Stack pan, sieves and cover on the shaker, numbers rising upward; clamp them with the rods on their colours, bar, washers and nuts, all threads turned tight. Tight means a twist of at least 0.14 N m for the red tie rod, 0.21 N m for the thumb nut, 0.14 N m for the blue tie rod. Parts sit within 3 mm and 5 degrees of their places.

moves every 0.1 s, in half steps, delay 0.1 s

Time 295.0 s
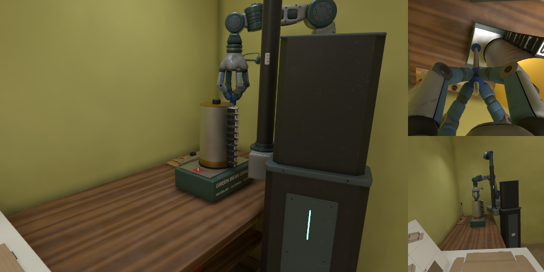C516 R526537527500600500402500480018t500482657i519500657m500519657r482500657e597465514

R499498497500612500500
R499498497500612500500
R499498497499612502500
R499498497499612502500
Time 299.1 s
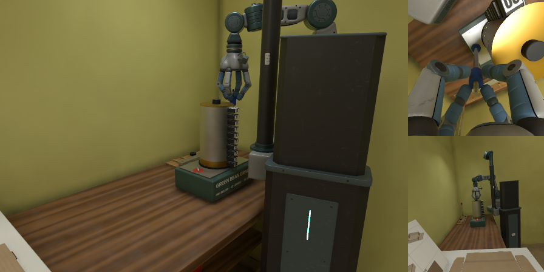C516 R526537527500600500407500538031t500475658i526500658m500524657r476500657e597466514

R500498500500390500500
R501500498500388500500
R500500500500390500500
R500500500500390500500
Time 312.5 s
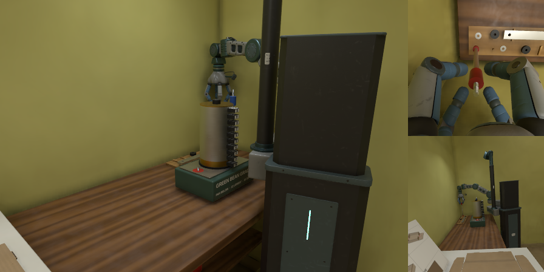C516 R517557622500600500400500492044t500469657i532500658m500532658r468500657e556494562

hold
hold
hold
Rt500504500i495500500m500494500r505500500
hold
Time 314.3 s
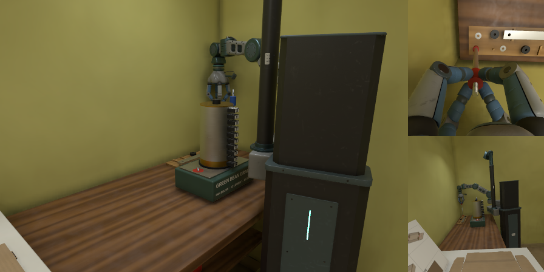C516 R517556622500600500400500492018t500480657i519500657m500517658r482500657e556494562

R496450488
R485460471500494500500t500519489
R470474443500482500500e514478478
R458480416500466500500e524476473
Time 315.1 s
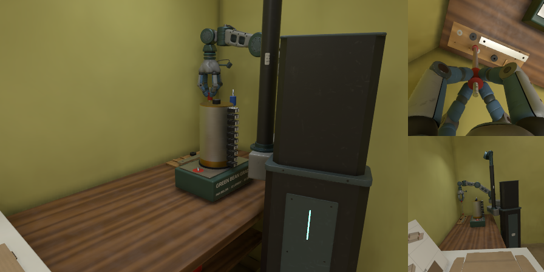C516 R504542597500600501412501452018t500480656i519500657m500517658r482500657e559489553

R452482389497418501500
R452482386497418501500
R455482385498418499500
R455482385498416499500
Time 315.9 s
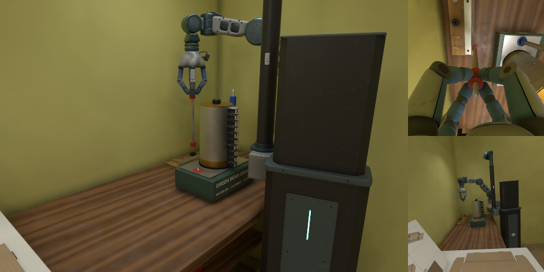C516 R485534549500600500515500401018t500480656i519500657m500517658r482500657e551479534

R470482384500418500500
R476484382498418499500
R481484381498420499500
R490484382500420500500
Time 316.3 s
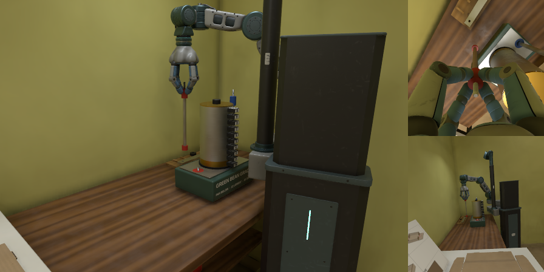C516 R479530523500600500570500428018t500480656i519500657m500517658r482500657e545475523

R504486382500422500500
R523490386498428499500e510488459
R546494399498440499500
R563498424498454499500
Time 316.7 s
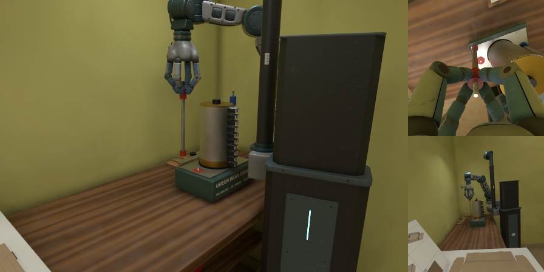C516 R481528498500600501597500477018t500480656i519500657m500517658r482500657e543472513

R562502454498470499500
R546508480498482499500
R524518496
R506522502
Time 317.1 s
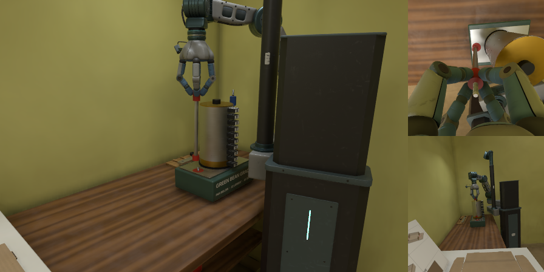C516 R492528489500600501600500498018t500480656i519500657m500517658r482500657e550472511

R500516500
hold
R502500501e509502501
hold
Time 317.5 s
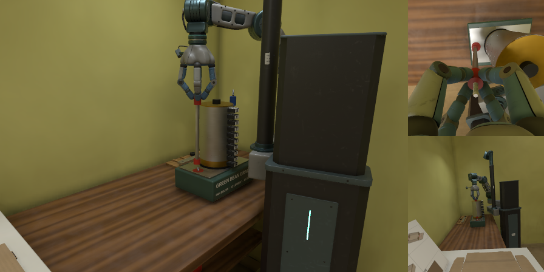C516 R492531489500600500600500498018t500480656i519500657m500517658r482500657e549475512

hold
hold
R503502499
R504504500
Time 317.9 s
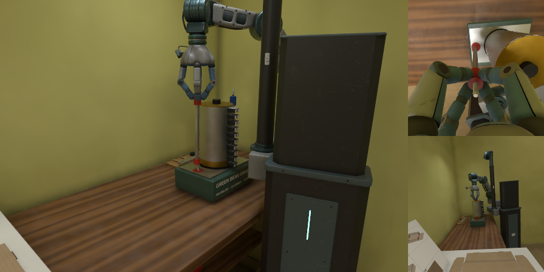C516 R493531489500600500600500497018t500480656i519500657m500517658r482500657e550475512

R504510500
R502516501
R500516500
R500510500t500518490m500467477r530500480e508514498
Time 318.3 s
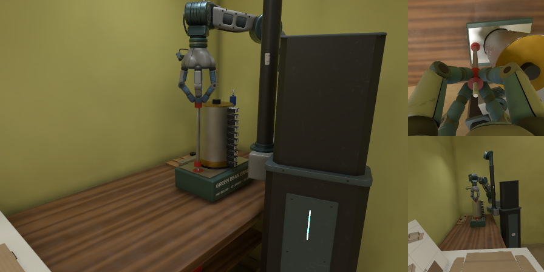C516 R493534490500600500600500497018t500480656i519500657m500517658r482500657e550477512

R501506498
hold
hold
R500498500
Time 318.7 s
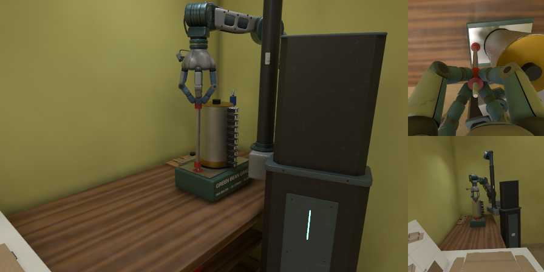C516 R493535489500600500600500497018t500480656i518500657m500517657r482500657e552478512

R502492501
R501490503
R501494503
hold
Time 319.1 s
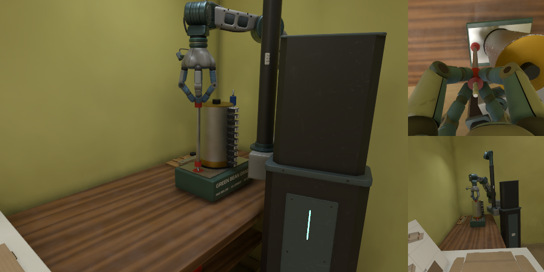C516 R493533490500600500600500497018t500480656i519500657m500517657r482500657e552477512

R499502502
R500504500
R500506500
R500506500
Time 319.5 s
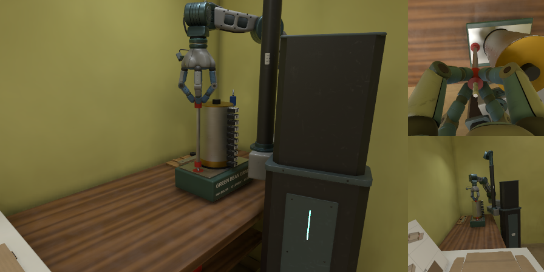C516 R493534490500600500600500497018t500480656i519500657m500517657r482500657e552478512

R500506500
hold
hold
hold
R500504500500510500500
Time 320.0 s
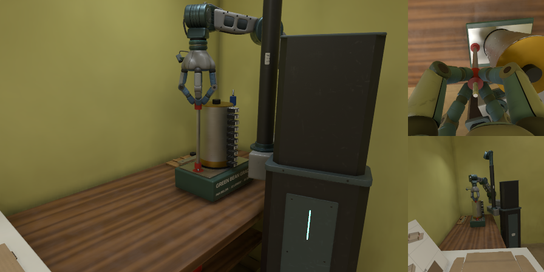C516 R493535490500600500600500497018t500480656i519500657m500517657r482500657e551479512

R502508501500526500500
R502508501500550500500
R500504500499570502500
R500502500502590501500
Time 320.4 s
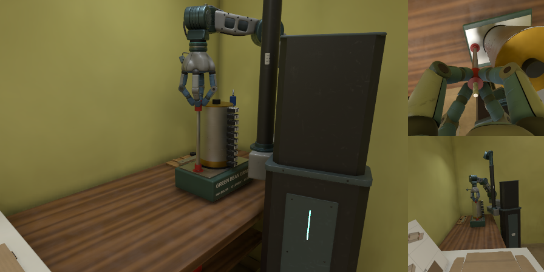C516 R493537490501600500597499477018t500480656i519500657m500517657r482500657e552480512

R502500504500604500500t500520490m500469479
R502502504500610500500
R502500504500610500500
R502500504501610498500
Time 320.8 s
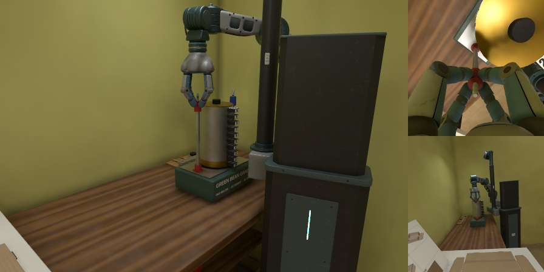C516 R493537489500600499557500418018t500480656i518500657m500517657r482500657e557481511

R504502505501612498500
R504502505502612501500
R504500505502610501500
R504500505501610498500
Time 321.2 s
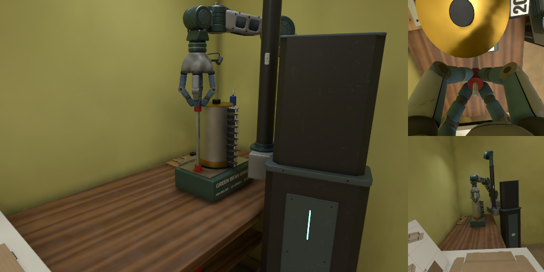C516 R492537489499600500479500402018t500480656i518500657m500517657r482500657e561481508

R504502505499610497500
R507502504500612500500e506498494
R505500503501612498500e505494496
R505500503501610498500e504474500
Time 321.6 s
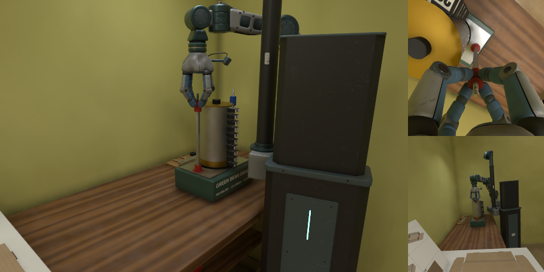C516 R492537490499600500414499449018t500481656i518500657m500517658r482500657e563480506

R505500503501610498500e506462506
R508500503500610500500
R506502502500610500500e502488504
R506502502499610497500
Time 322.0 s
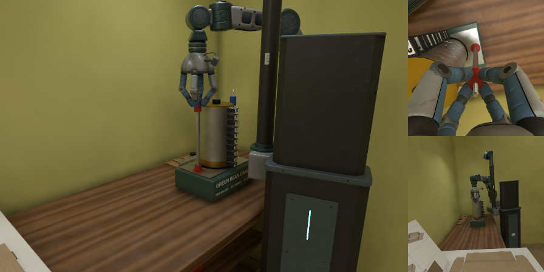C516 R492537490499600500404499528018t500481656i519500657m500517657r482500657e563475507

R506502502499610497500
R506500502500612500500
R506500502500612500500
R504502500498610499500e498494503
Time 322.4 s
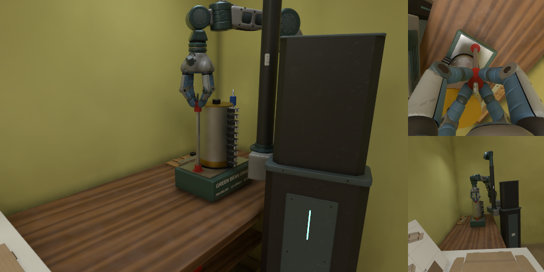C516 R492537490499600500456500590018t500480656i519500657m500517657r482500657e563475507

R504500500498610499500
R504500500500610500500
R504502500500610500500
R502502501498610499500
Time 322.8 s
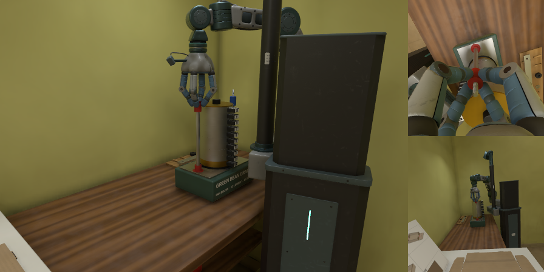C516 R493537490499600500536500593018t500480656i519500657m500517657r482500657e563474507

R502500501498604499500
R502500501501566498500
hold
Rt500520489i469501480m500468478r530501481
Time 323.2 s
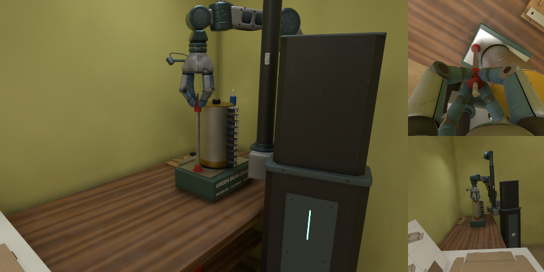C516 R493537490500600500587500550018t500480656i518500657m500517657r482500657e563475507

hold
R502502501t500515492i476501486m500475485r523501487
R500502500500496500500t500505498i491500496m500491496r508500496
R499502497500486500500t500499500i501500500m500501500r499500500
R499502497500460500500t500497500i503500500m500503500r497500500
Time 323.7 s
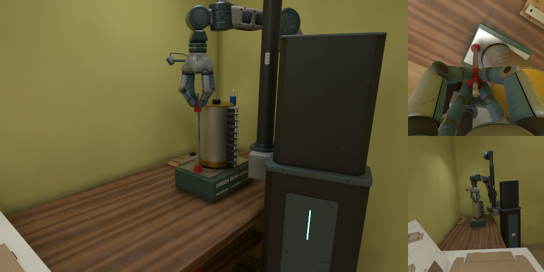C516 R493537490500600500587500549019t500480657i519500657m500517658r481500657e563475507

R498502499500432500500t500496500i503500500m500503500r497500500
R498502499500404500500e498504499
R500498500500388500500t500499500r498500500
R501498498500382500500t500501500
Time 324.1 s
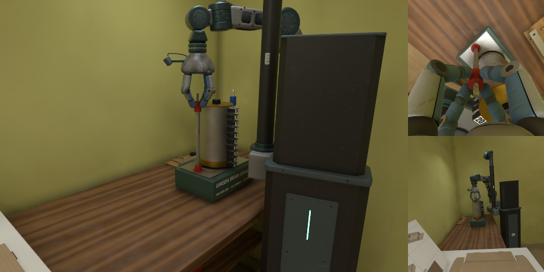C516 R492538490500600500555500583027t500476657i522500658m500521658r478500657e563475507

R500498500500382500500
R500500500500382500500
R500498500500380500500
R500498500500380500500
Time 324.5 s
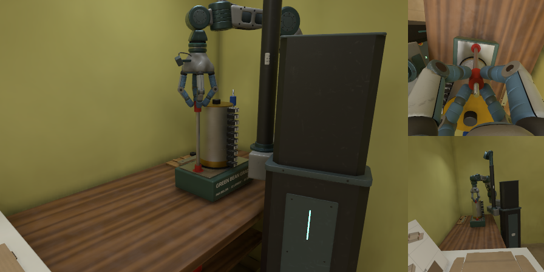C516 R492537490500600500471500596026t500477657i523500658m500522658r477500657e563473507

R500500500500382500500m500500499e498506499
R501500498500382500500
R501498498500382500500i501500500m500501500
R500498500501382498500m500503500r499500500
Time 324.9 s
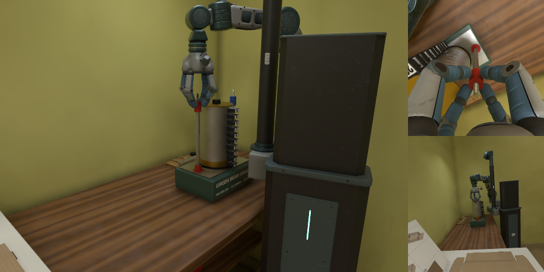C516 R493537490500600500408500538026t500477657i523500658m500522658r477500657e563474507

R500500500501382498500m500503500
R501498498500380500500t500499500i501500500
R500498500500380500500i501500500m500501500r499500500
R500500500500382500500t500499501i501500500
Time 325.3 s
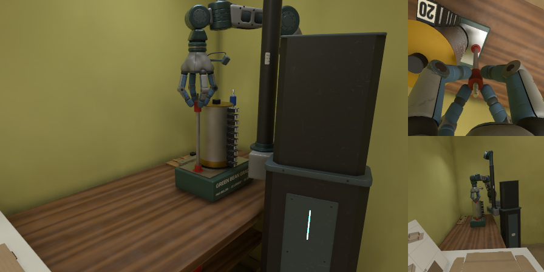C516 R492537489500600500412500452030t500477657i524500658m500525658r476500657e562473507

R500500500500382500500i501500500
R500498500500382500500
R500498500500382500500
R500498500500380500500
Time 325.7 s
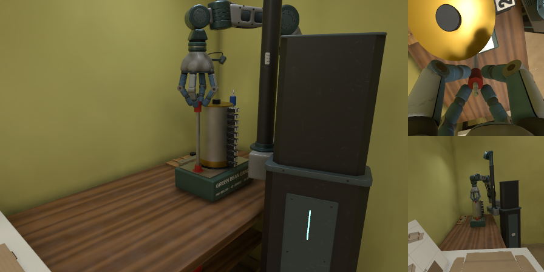C516 R492537490500600500481500402031t500475658i525500658m500525658r476500657e562472508

R500498500500380500500
R501498498499382502500
R501500498499390502500
R500500500502430501500
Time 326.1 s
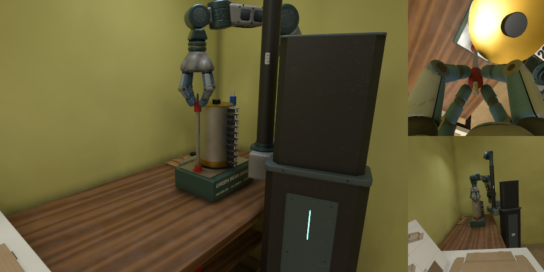C516 R492536489500600500565499424031t500475658i525500658m500525658r476500657e562471508

hold
R500500500500496500500
R502500501
hold
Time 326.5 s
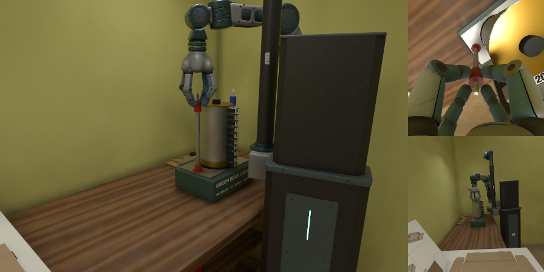C516 R492536489500600500585500448031t500475658i525500658m500525658r475500657e562471508

R501498498500502500500t500506500i495500500m500495500r504500500
R500498500500506500500
R500500500500510500500t500506500i495500500m500495500r504500501
R500500500500522500500t500500499i494500500m500494500r504500500
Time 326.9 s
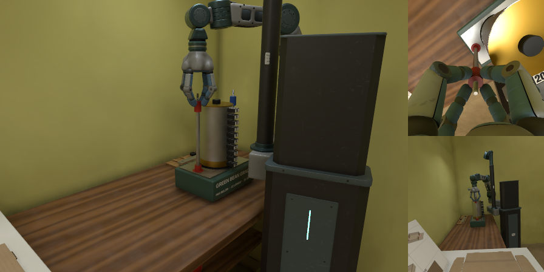C516 R492536490500600500584500446024t500479658i522500658m500522658r478500657e562471508

R501500498500538500500i499500500m500499500r505500500
R501502498500570500500t500506497i493500497m500494497r506500497
R500502500500596500500t500515494i481500490m500482490r518500491
R502500501500608500500t500522489i470500481m500471482r528500482
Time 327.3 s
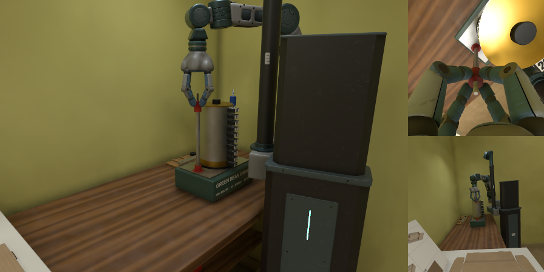C516 R492536489500600500563500423022t500479657i520500658m500520658r480500658e562471508

R503500499500612500500t500523488i468500479m500469480r531500480
R501500498500612500500m500469480
R501498498500612500500
R501498498500612500500e498510496
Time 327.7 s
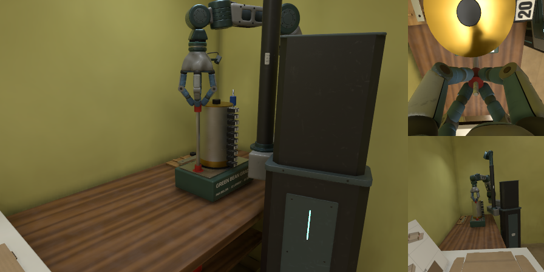C516 R492536490500600500486500401018t500482657i519500657m500518657r482500657e562471508

R501500498498612499500
R503498499498612499500
R501498498500610500500
R501498498500610500500
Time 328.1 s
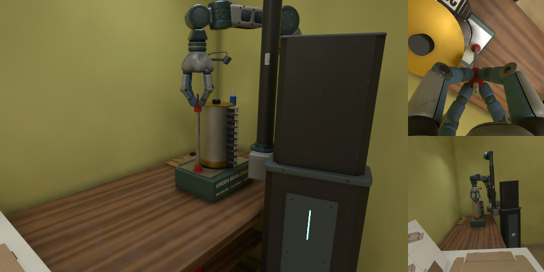C516 R492536490500600500417500444018t500482657i519500657m500519657r482500657e562473507

R503498499500612500500
R503498499500612500500
R501498498500612500500
R501498498499612502500
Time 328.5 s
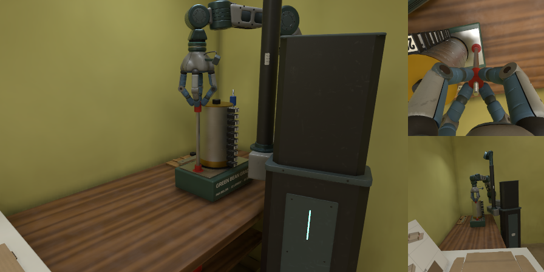C516 R492537490500600500403500523018t500482657i519500657m500519657r482500657e562473507

R501498498499612502500
R501498498500610500500e501508498
R501500498500610500500
R501498498500612500500
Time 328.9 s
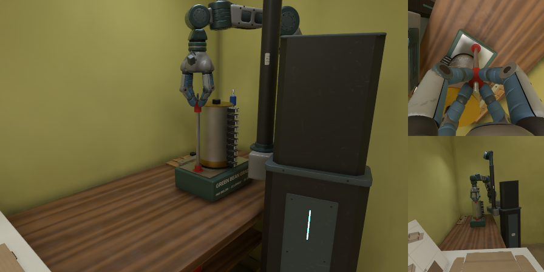C516 R492537490500600500452500588018t500482657i519500657m500519657r482500657e562474507

R501498498500612500500
R501498498500612500500
R503498499500612500500
R501498498500612500500
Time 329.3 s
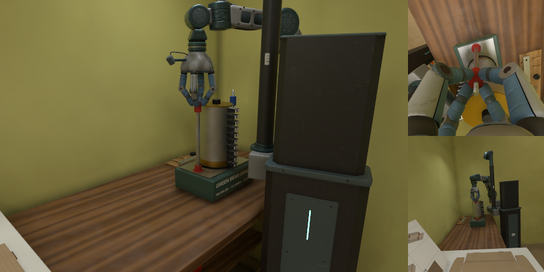C516 R492537490500600500532500595018t500482657i519500657m500519657r482500657e562475507

R501498498500604500500
R501498498502566501500
hold
hold
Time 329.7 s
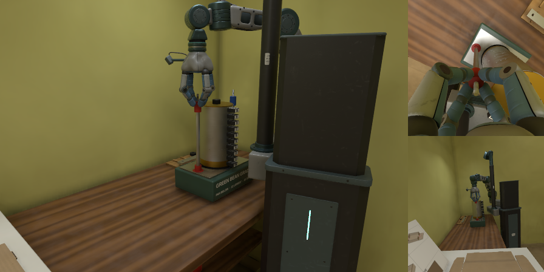C516 R492537490500600500586500552018t500482657i519500657m500519657r482500657e562475507

hold
R502498501500496500500t500511495i483500491m500483491r516500491
R502498501500486500500t500501500i501500500m500501500r501500500
R502498501500460500500t500498500i502500500m500502500r498500500
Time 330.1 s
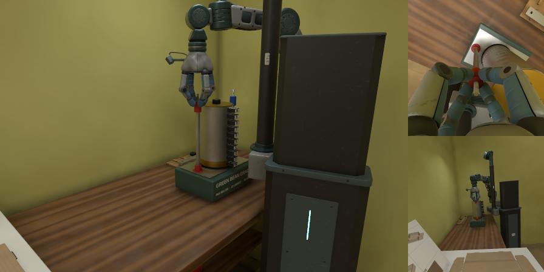C516 R492537490500600500586500551018t500481657i519500657m500519657r481500657e563475506

R500500500500432500500t500496500i504500500m500504500r496500500e498502499
R500500500500406500500t500496499i504500499m500504499r496500499
R503500499500390500500m500503500
R500500500500384500500t500498500i502500500r498500500
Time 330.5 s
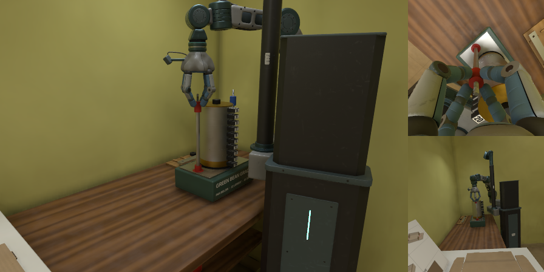C516 R492537490500600500553500585026t500477657i523500657m500523657r478500657e563475507

R500500500500382500500
R500500500500380500500m500501500
R500500500500382500500r499500500
R500500500500382500500
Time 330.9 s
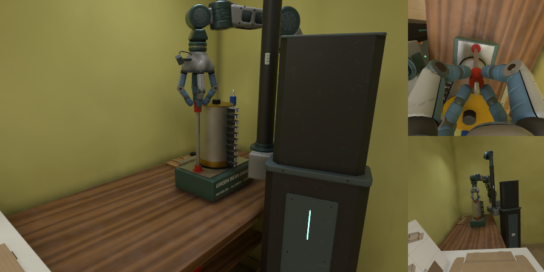C516 R492537490500600500469500595030t500476657i525500657m500524657r476500657e563473507

R500500500500382500500
R502500501501382498500
R500500500501382498500
R500500500500382500500e501506498
